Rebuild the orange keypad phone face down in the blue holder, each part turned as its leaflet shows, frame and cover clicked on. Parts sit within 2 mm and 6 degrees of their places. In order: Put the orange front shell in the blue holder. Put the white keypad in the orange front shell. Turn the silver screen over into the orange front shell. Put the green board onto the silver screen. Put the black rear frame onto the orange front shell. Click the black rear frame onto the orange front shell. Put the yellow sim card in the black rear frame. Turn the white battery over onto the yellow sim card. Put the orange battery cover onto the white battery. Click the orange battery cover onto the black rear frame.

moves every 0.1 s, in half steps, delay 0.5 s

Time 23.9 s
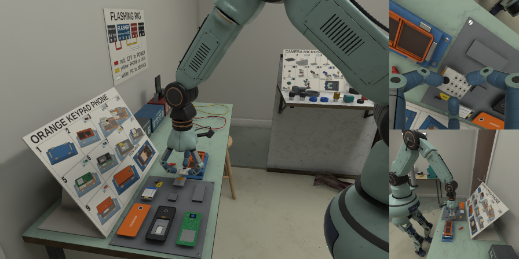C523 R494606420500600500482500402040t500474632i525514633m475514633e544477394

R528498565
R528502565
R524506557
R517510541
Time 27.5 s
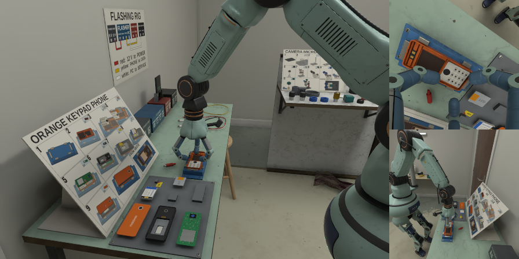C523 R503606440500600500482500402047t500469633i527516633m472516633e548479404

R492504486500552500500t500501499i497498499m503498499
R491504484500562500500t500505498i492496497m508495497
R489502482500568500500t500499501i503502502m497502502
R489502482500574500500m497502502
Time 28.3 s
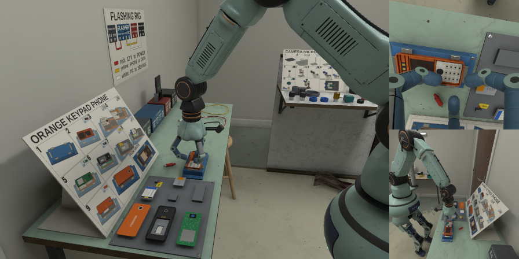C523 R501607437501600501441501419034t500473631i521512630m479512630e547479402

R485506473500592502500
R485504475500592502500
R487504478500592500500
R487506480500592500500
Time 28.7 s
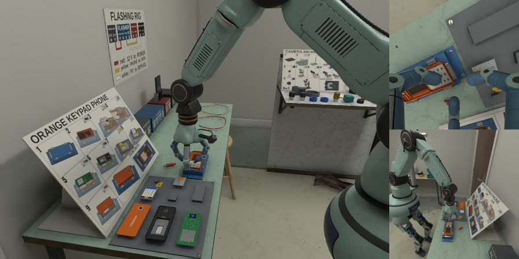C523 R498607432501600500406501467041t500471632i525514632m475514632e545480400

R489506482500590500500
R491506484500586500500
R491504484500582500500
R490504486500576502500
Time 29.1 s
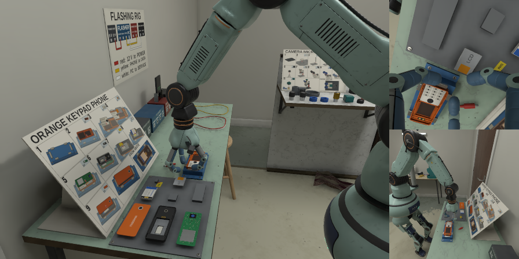C523 R494608426500600500406500535042t500471633i525514632m475514632e544480398

R492504488500572502500
R494504490500566500500
R496504494500556500500
R496502496500546500500
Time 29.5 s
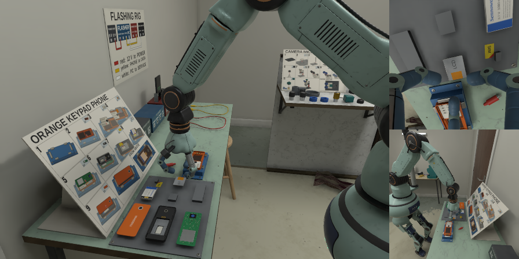C523 R492610422501600500448500585042t500471633i525514632m475514632e542481396

R498500496500526500500
R500500498500508500500
R500500498
hold
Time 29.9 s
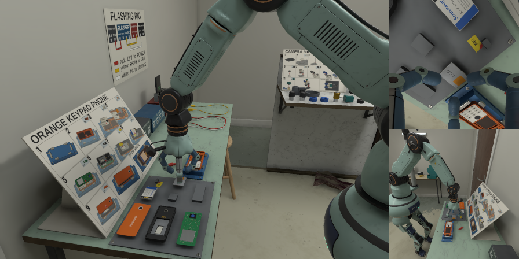C523 R490610420500600500498500600042t500471633i525514632m475514632e541482395

hold
hold
R500514502500504500500
R500526502500506500500
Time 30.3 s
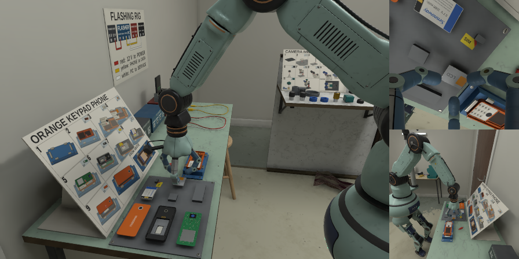C523 R490611419500600500514500599042t500471633i525514632m475514632e540482394

R500528500
R502522500
R502512500
R500506500
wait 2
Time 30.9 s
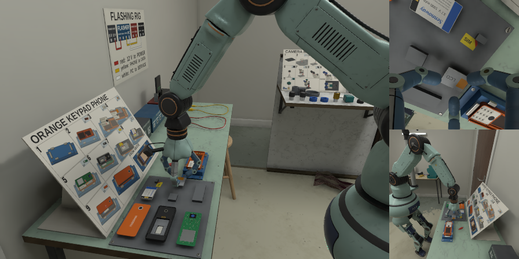C523 R490613419500600500517500599042t500471633i525514632m475514632e539483395

hold
Rt500506500i491495500m509495500
hold
Rt500505500i494497500m504498500
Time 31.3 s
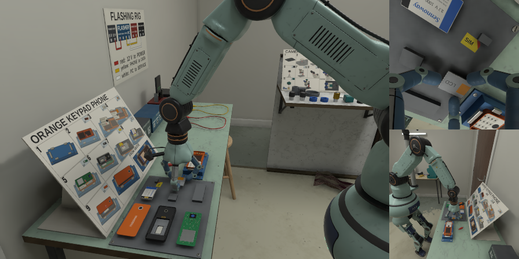C523 R490617419500600500517500599042t500471633i525514632m475514632e538485396

Rt500500499i498499498m502499498
Rt500501499i496499497m504499497
hold
hold
hold
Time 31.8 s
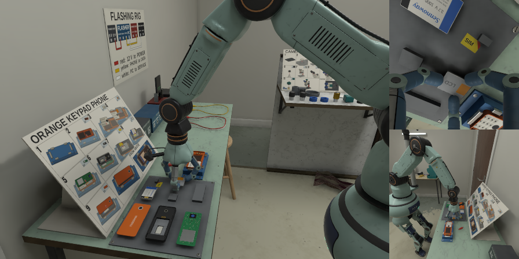C523 R490617419500600500517500599035t500474633i522512633m478512634e538485396

Rt500501499
hold
hold
R500496500
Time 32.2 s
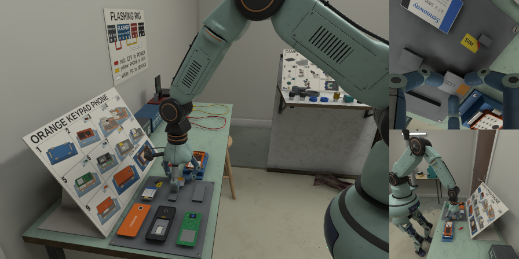C523 R490617419500600500517500599035t500474632i522512633m478512633e538485396

R500490500
R500484500
R500480500500496500500
R502476502500478500500
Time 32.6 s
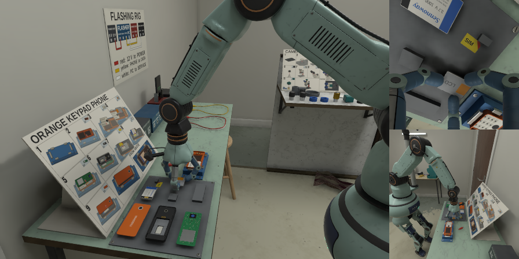C523 R490617419500600500517500599035t500474632i522512633m478512633e538485396

R502476506500458500500
R506476512500442500500
R509476520500432500500
R513480528500426500500
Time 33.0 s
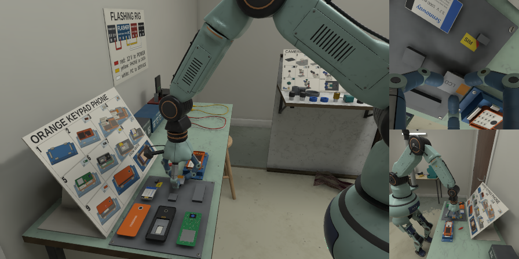C523 R490614419500600500516500599035t500474632i522512633m478512633e539484395

R515486537500418500500
R517492543500412498500
R521496545500408498500
R521498545500406500500
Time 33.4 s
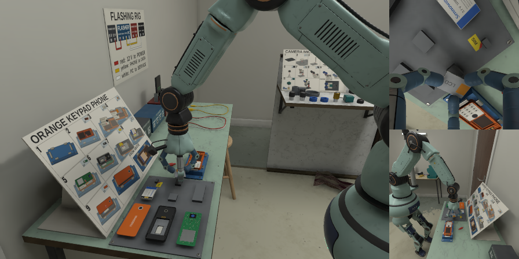C523 R491609421500600500482500598035t500474632i522512633m478512633e541481395

R519498545500404500500
R519498545500402500500
R519498543500402500500
R519498541500402500500m505499498
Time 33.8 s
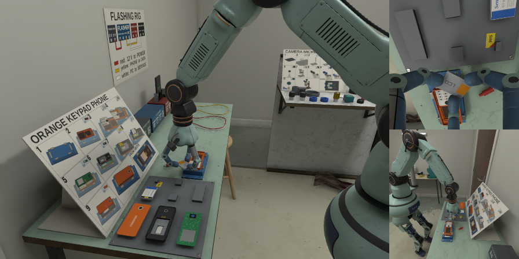C523 R495606429500600500427500569035t500474632i522512633m478512633e544480398

R517498537500402500500
R515500533500408500500
R513502530502412500500t500500501
R511502526502416500500
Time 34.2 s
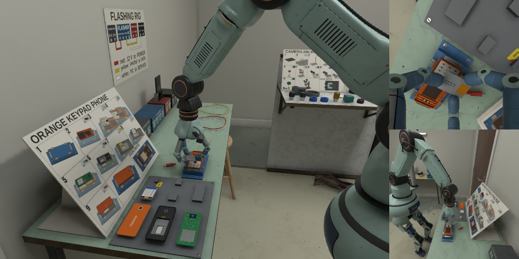C523 R499606439500600500400500503035t500474632i522512633m478512633e546480403

R509504522500424500500
R507506518500434500500t500501499i496499498m504499498
R508508514502442500500
R504508508502460500500
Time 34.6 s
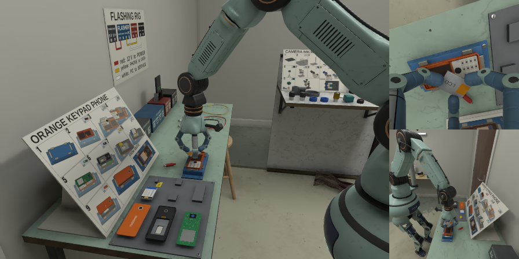C523 R502606447500600500422500437035t500474632i522512633m478512633e548481407

R502508504500478500500
R500506502500490500500
R500504500
hold
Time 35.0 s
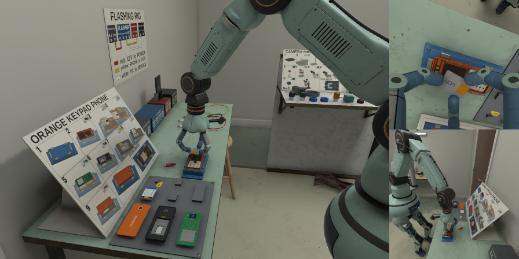C523 R504607452500600500467500406035t500474633i522512633m478512633e549482409

hold
hold
R500508500
R500516498
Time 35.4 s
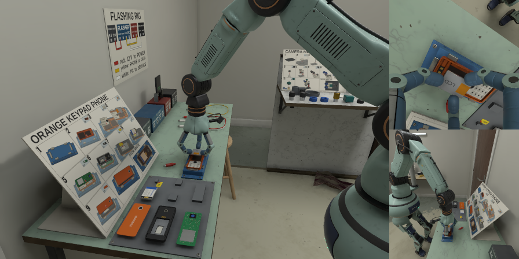C523 R505608453500600500482500402035t500474633i523512633m478512633e549483410

R500516498
R500512498
R500508500
R500506500
hold
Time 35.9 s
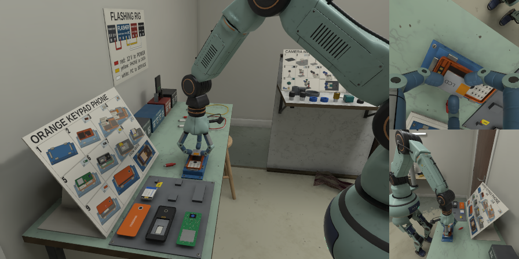C523 R505609453500600501482501402035t500474633i523512633m478512633e548484410

hold
hold
Ri498499499m502499499
Rt500499500i499500500m501500500
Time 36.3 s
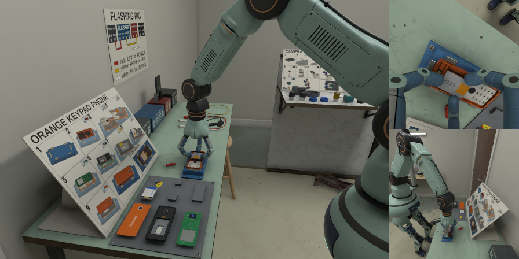C523 R505612452500600501482500402035t500474633i523512633m478512633e547485411

Rt500498500i502501500m498501500
Rt500496500i503502500m497502500
Rt500497500
Rt500499500
Rm499501500
hold
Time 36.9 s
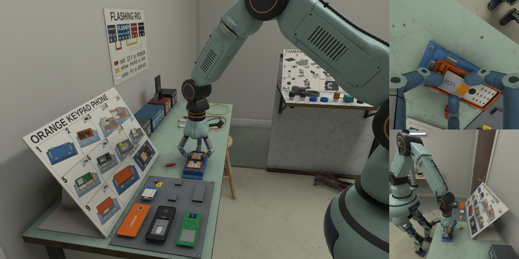C523 R505612452500600501482501402035t500474633i523512633m478512633e547486411

R500494500
R500482500
R502474500
R502474500
R500482500
R500490500
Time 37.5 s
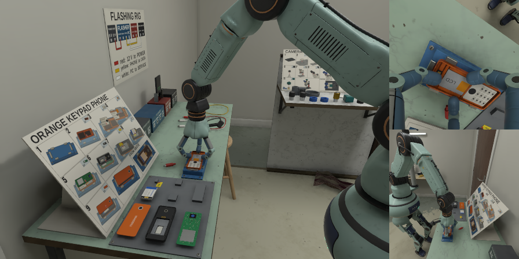C523 R505612452500600501482501402042t500471633i525514633m475514633e547485411

Ri500501500
hold
hold
R499500478t500495503i506504504m494504504
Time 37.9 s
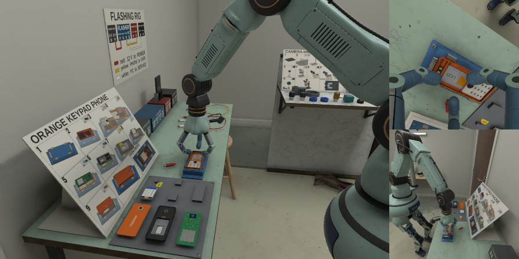C523 R505607452500600501482501402042t500471633i525514633m475514633e549483410

R495502454t500493504
R494502432t500494504
R495504414
R493504402
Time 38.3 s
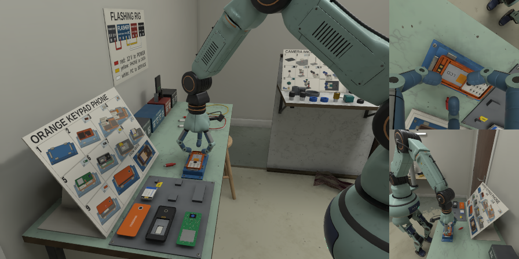C523 R505606452500600501482501402042t500471633i525515633m475514633e549482409

R493504394
R494504390
R494506392
R494506392
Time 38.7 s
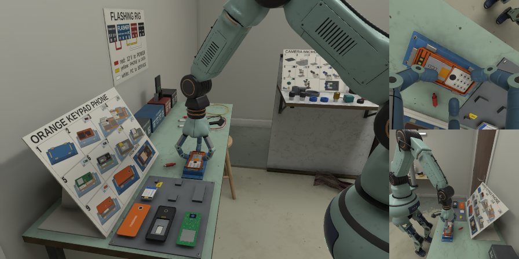C523 R504606441500600501481501402055t500465637i531518637m469518637e549479405

R494504390
R493504394
R493506400
R495508414
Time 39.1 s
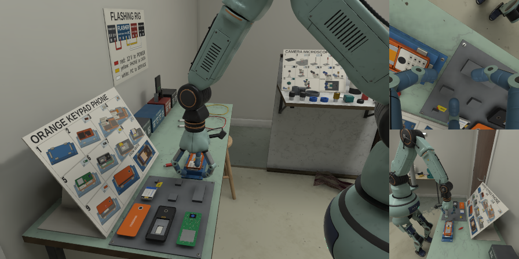C523 R503607418500600501482501402056t500464637i531518637m469518637e547474394

R496508430498498500500
R496510450
R497510466
R499506482
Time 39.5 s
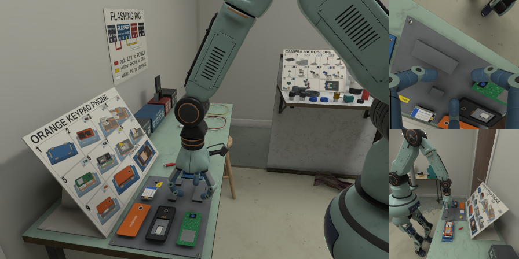C523 R501609394500600501481501402056t500464637i531518637m469518637e546472383

R500502494
R500500498
hold
hold
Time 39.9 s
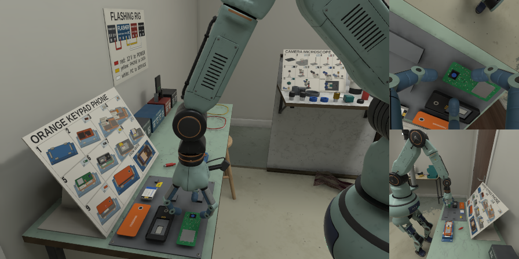C523 R501611380500600501482501402056t500464637i531518637m469518637e543472376

hold
R500512500
R502526500
R500526500
R500520500
R500512500
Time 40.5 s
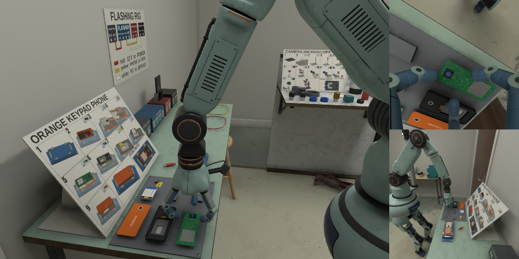C523 R500611379500600500482500402056t500464637i531518637m469518637e543473375

R500506500
hold
R500502500
Rm500500501
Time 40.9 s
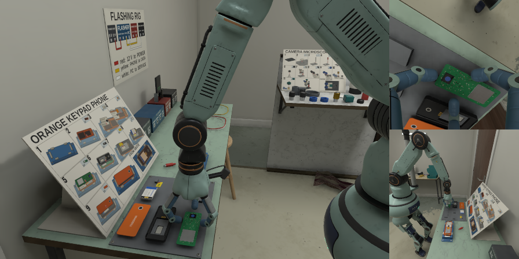C523 R501615379500600500482500402056t500464637i531518637m469518637e540475375

hold
hold
hold
Rt500505497i492495496m507496495
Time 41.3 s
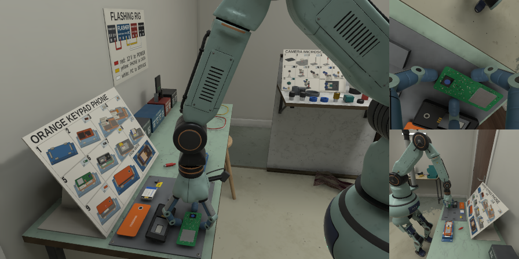C523 R501617379500600500482500402056t500464637i531518637m469518637e539476375

Rt500512495i489494496m510494495
Rt500511496
Rt500499501i501501500m499501501
Rt500497500i498499497m502499497
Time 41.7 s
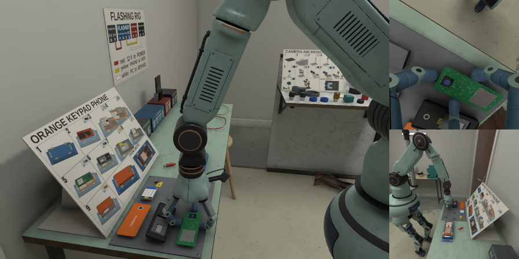C523 R501617379500600500482500402055t500464637i531518637m469518638e539476375

Rt500499498i497499497m503499497
hold
hold
hold
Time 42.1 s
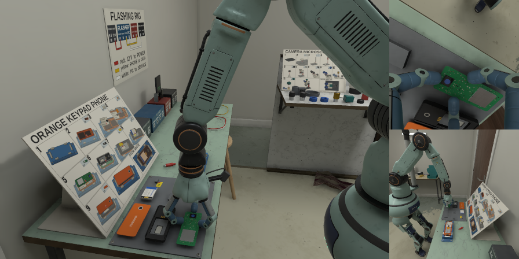C523 R501616379500600500482500402042t500472634i526514634m474514634e539476375

hold
hold
hold
hold
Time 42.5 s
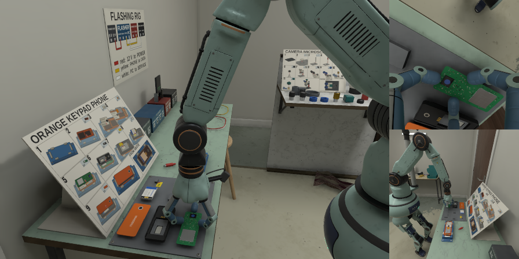C523 R501617379500600500482500402044t500470633i526514633m474514633e539476375

R500486500
R500472502
R502458514
R503452530
R504464556
R503482582502500498500
R505492598
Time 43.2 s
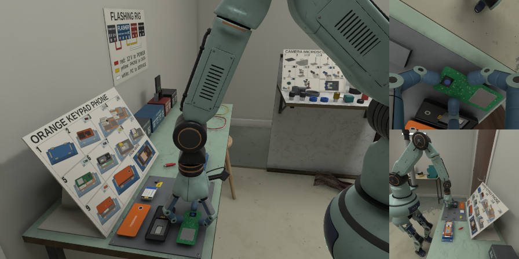C523 R501615379500600500482500402044t500470633i526514633m474514633e540476375

R507496602
R509498600502500500500
R505498602504500500500
R505498600504500498500
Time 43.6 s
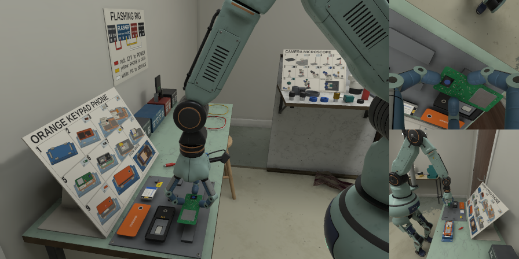C523 R501607388500600500482500402044t500470633i526514633m474514633e546470378

R507498602504500498500
R507498600504500500500
R507498600504500500500
R507498596504500500500
